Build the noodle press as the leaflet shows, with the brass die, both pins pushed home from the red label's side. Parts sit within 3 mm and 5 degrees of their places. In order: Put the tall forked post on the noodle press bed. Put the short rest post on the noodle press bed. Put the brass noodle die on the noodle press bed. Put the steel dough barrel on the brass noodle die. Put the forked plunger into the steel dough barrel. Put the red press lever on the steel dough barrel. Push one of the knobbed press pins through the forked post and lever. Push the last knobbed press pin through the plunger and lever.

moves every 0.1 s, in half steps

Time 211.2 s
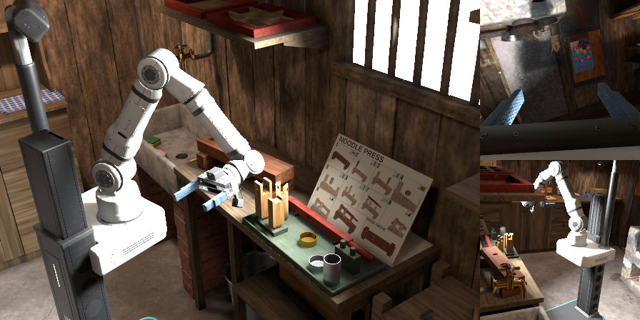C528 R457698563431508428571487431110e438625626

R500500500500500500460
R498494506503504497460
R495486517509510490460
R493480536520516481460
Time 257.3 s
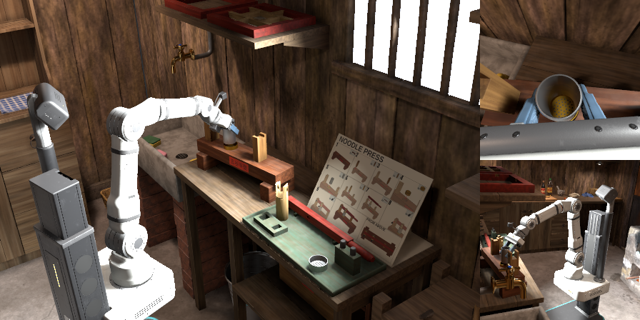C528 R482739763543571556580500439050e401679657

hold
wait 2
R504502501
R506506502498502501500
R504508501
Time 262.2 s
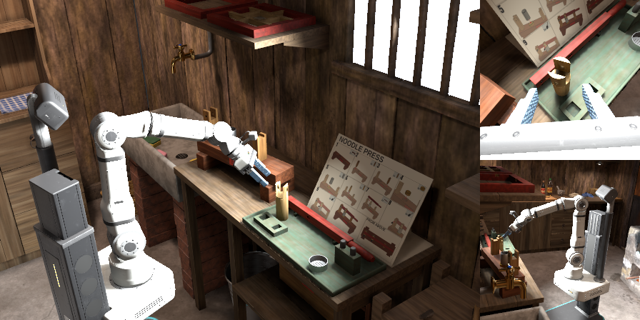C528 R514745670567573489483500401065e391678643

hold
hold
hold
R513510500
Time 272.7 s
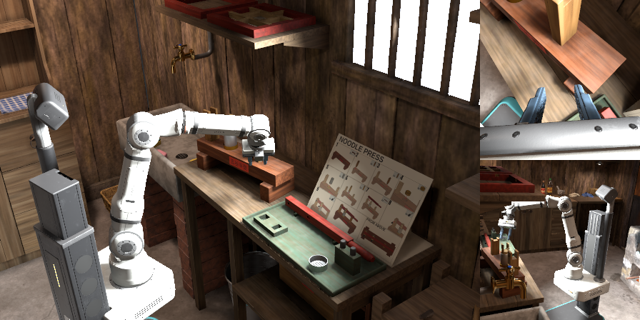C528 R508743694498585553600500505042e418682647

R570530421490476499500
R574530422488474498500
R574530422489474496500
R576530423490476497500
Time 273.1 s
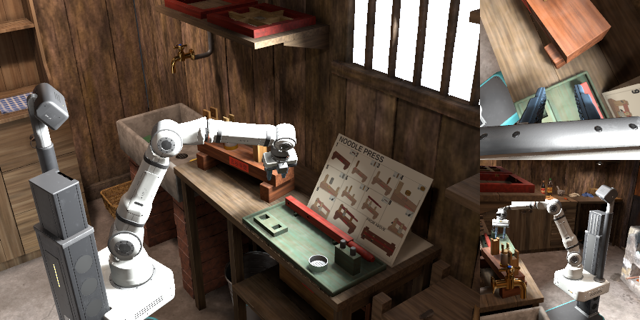C528 R523749678489589545597500523042e437689645

R575528425491476495500
R575530425491476495500
R575530425491476495500
R576532423491476495500
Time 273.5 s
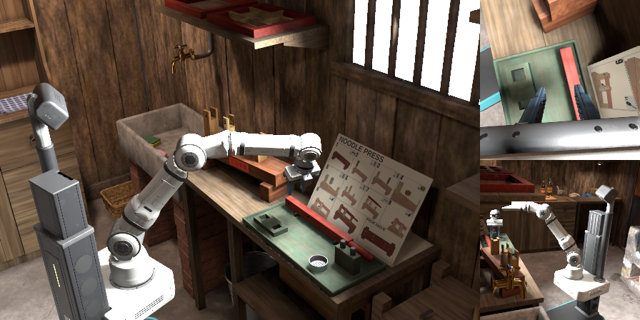C528 R539755662484591537592499540042e455702641

R575534425491478495500
R574534429493482496500
R567534437495490496500
R558534447496494499500
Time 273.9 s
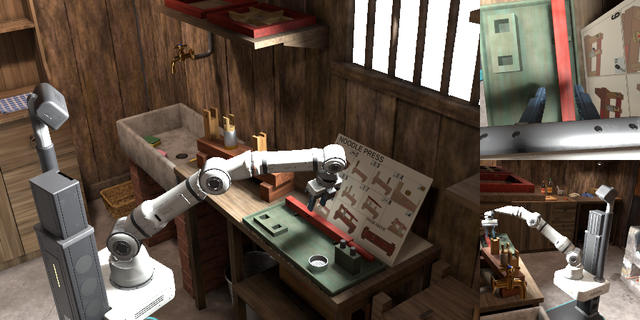C528 R554762647482594530586499552042e473722636

R540532464
R525532480
R508514494501500498500
R502506499
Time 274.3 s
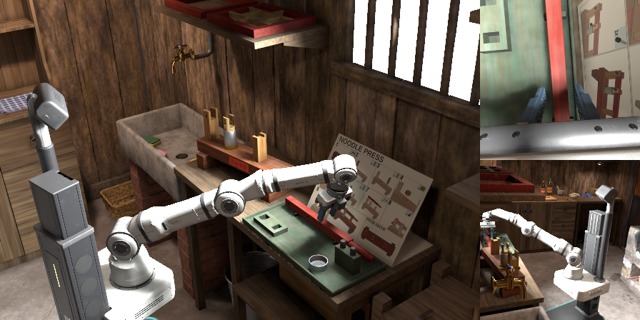C528 R560768641482594529585500553042e481738633

hold
hold
R499508502
R496518505499500502496
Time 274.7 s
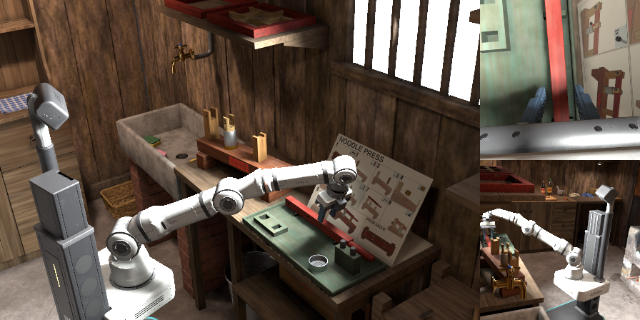C528 R560769641483594529585499553042e480736633

R493532510
R492544512
R490540512500502500500
R493530508
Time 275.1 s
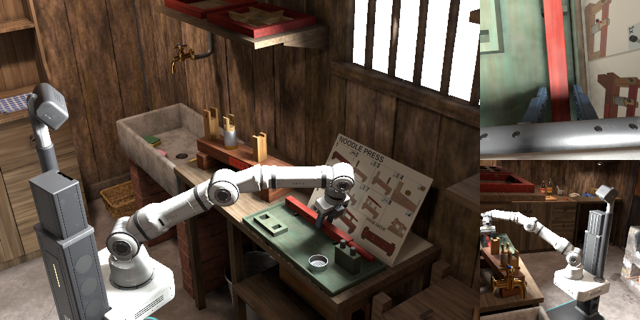C528 R559777644482594529585500553038e477728634

R498514506
R499504502
hold
hold
hold
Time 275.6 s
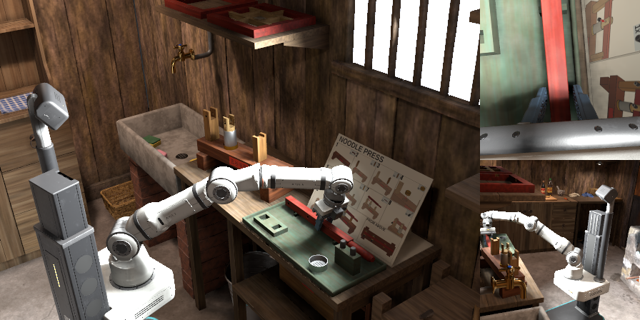C528 R558779644482594529585500552038e476727635

hold
R500500500500500500473
hold
hold
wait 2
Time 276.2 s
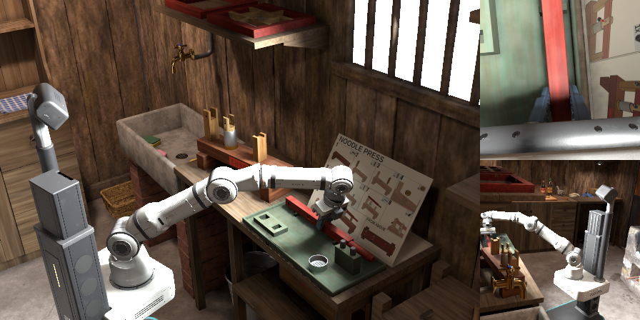C528 R558779644482594529585500552026e476727635

hold
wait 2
R500480500
R498458501
R492430506
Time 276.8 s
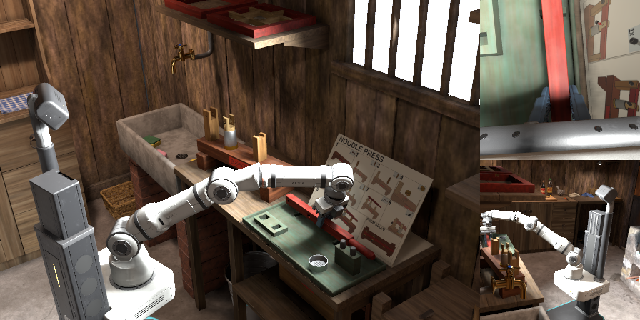C528 R558775644482594529585500552026e476727635

R486410512501498498500
R473402525502498499500
R462404536502496499500
R451412546503496497500
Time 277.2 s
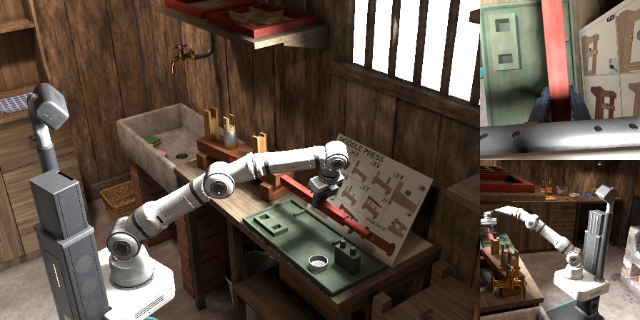C528 R553756649482594530585499553026e473722637

R446420555503496497500
R438428558505496497500
R437436562505494497500
R432440565504494495500
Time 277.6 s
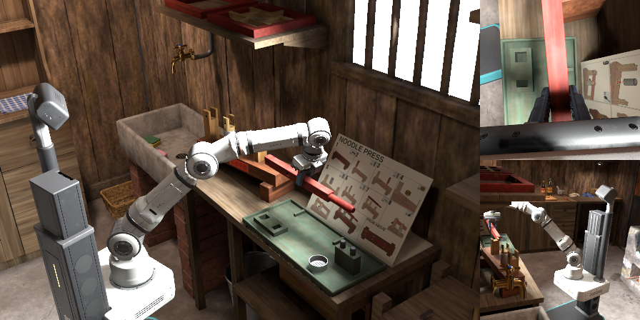C528 R541741661484593532583495556026e459706642

R431442569504496495500
R431446569503496497500
R433450569505494497500
R435454574505494497500
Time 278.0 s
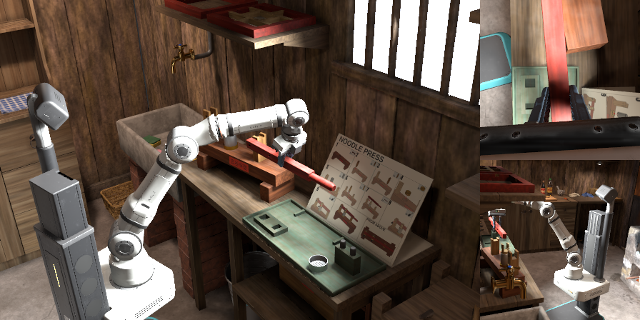C528 R527730676486593534580491559026e444694647

R434454578503496497500
R438458581504496495500
R439460582504496495500
R445462586503494497500
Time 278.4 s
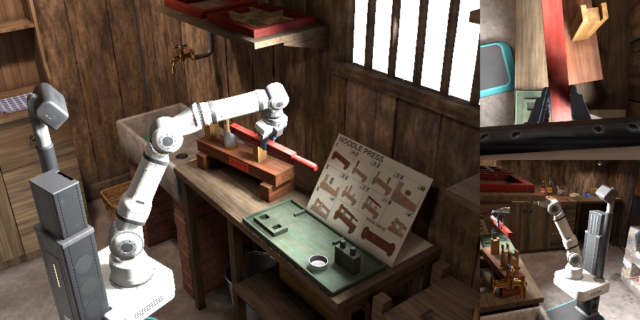C528 R514722693488593535578487561026e432687652

R448466589503494497500
R450470594506496495500
R452474594506496495500
R459478598504496495500
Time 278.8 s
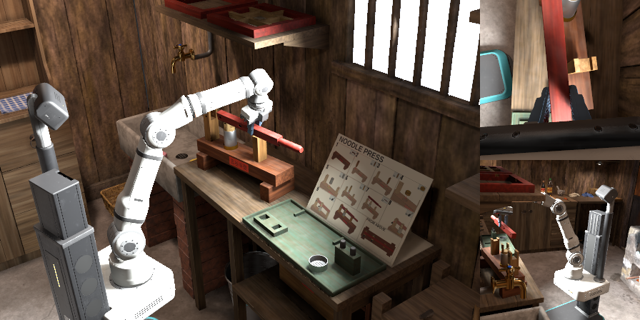C528 R503716712490592537576483563026e426685657

R463484602503496497500
R466488605503496497500
R467490603503496497500
R468496597503496497500
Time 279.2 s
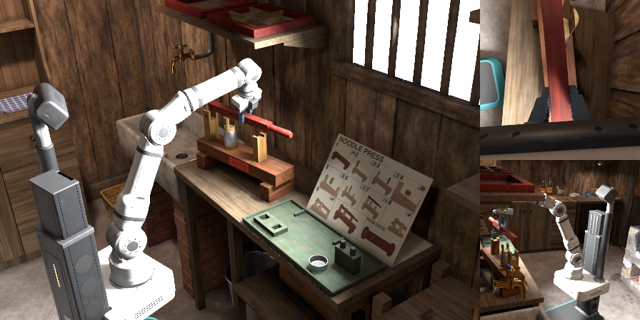C528 R496713734491592538573480565026e426687664

R472504585
R479512563
R488516538
R496510513
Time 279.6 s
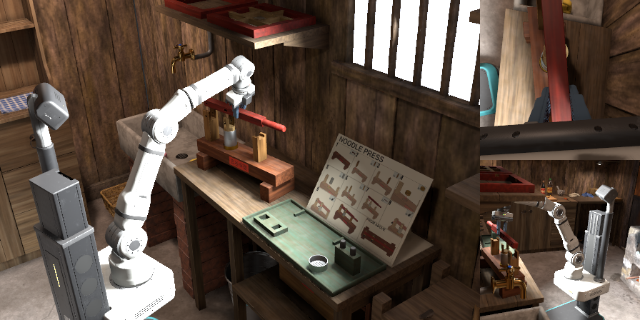C528 R491716748491592539572479566026e426689670

hold
hold
hold
hold
R498500499
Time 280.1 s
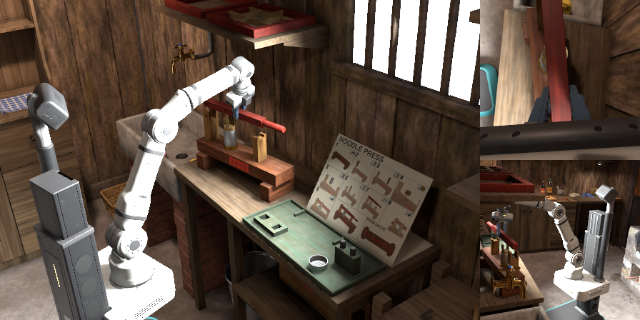C528 R491716748491592539572479566026e426689670

R498504499501502498500
R498508499
R500510500
R502510501
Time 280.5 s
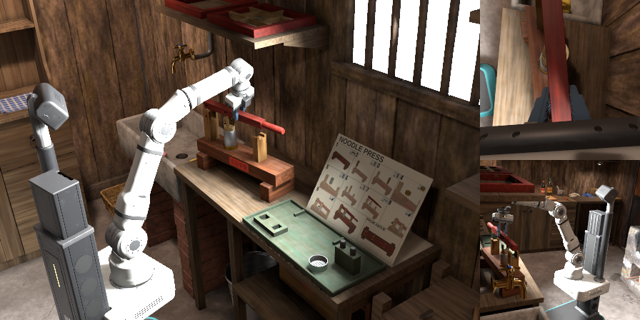C528 R491718749492592539573478565026e425688669

R500508500
R498506499
R499502498
R499500498
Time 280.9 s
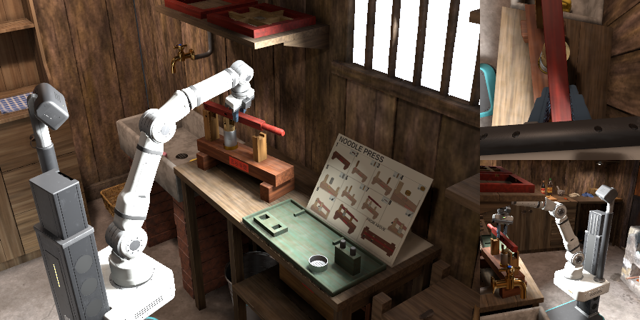C528 R491720748492592539573478565026e424688669

R497498497
R497498497
R499500498494500506500
R501504498490500512500
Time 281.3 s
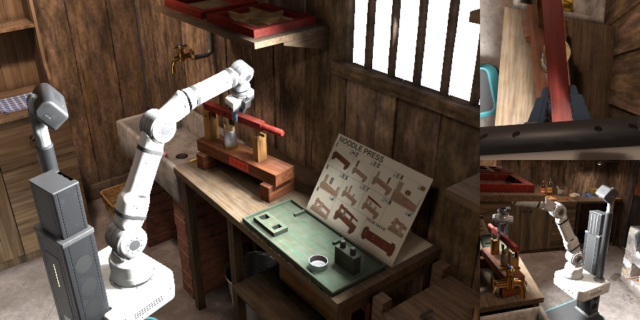C528 R491720748490592537574482565026e425688670

R501506502489498515500
R500504500491498516500
R502506501
R502510501503500505500
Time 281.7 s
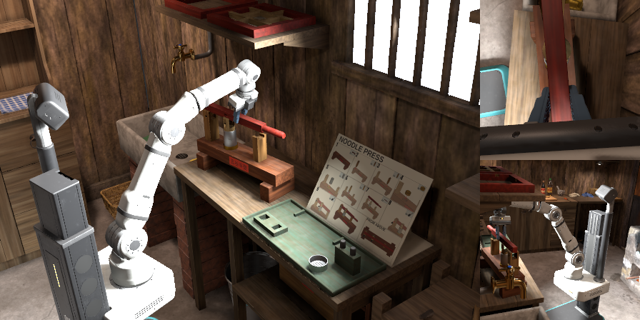C528 R491721748482593532574492566026e431692674

R500508500505500504500
R502508501505500504500
R501508502505498504500
R500504500
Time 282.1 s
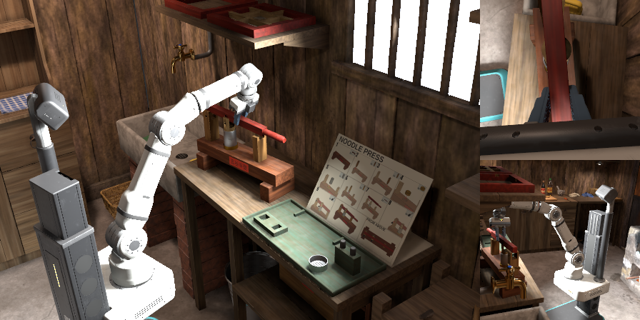C528 R491724749479591535574491567026e431692673

R501502498
R501502498501500502500
R498502499
R499502498502502501500
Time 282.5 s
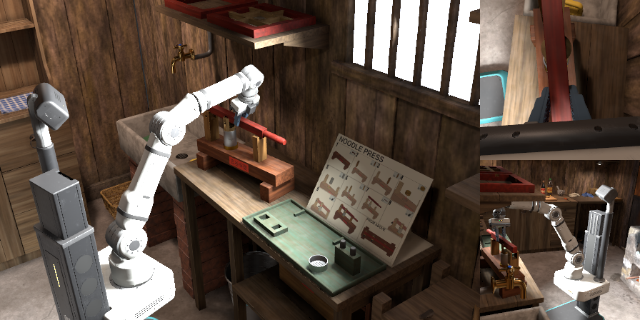C528 R491724749478591536574492567026e432692673

R497498497
R497498497
R498500499497500503500
R498502499493500510500
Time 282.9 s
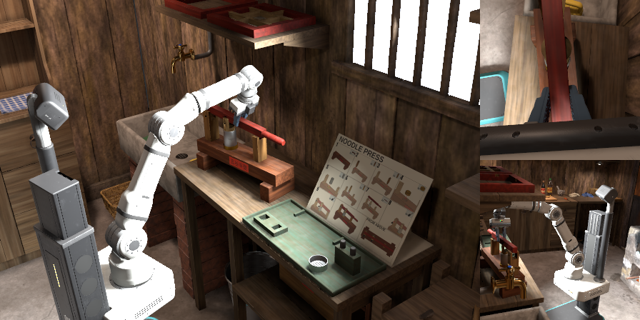C528 R491725748477591535575493566026e431692673

R502504501492498512500
R502504501495498509500
R501504502501498504500
hold
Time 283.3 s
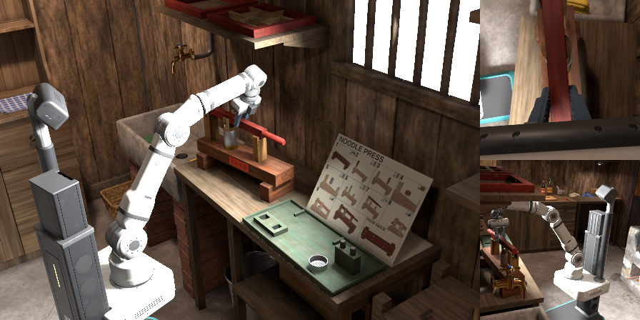C528 R491726748473591532575499567026e435695676

R500500500
hold
hold
R500502500501500502500
R501506502500500506500
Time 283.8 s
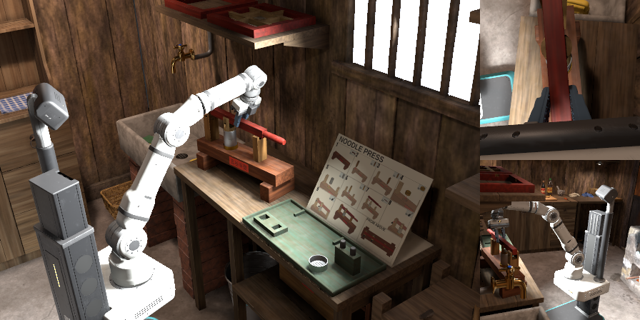C528 R491726748472591532574500567026e435695675

R501508502
R501510502498500501500
R498510499495500496500
R498510499494500494500
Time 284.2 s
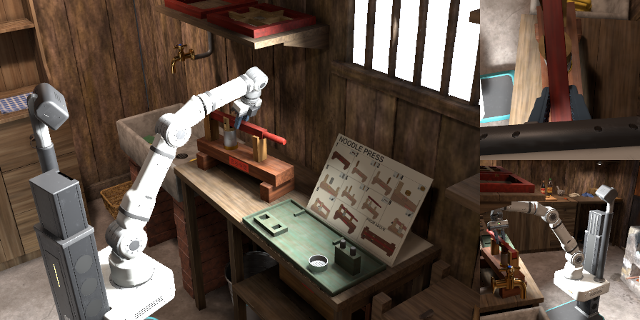C528 R491728749472591529574502567026e436696676

R500508500495500494500
R500504500497500495500
R500504500
R498504499499502496500
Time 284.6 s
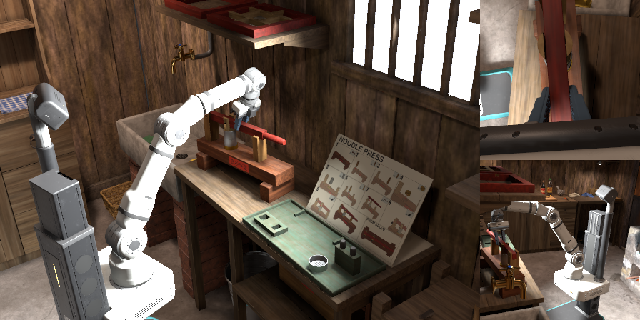C528 R491730749474592528574501567026e435695676

hold
R498500499
hold
hold
hold
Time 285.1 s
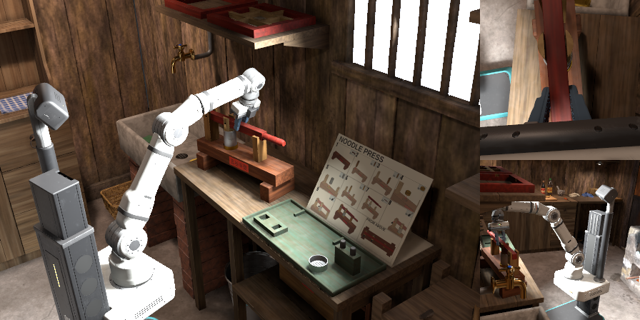C528 R491730749475592529575500567026e434694676

R501486498
R501472498
R500460500
R500460500
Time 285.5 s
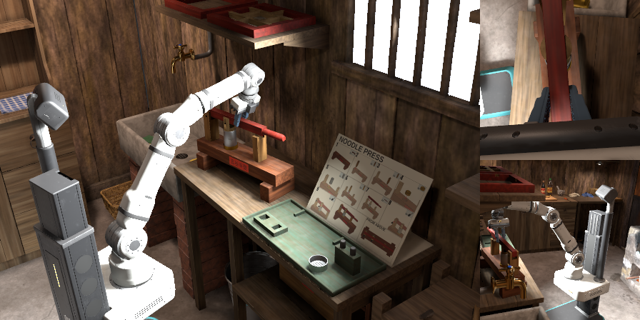C528 R491724749475593528575500566026e435695677

R502462501503500497500
R502468501509500492500
R501472502514500488500
R502476501515500484500
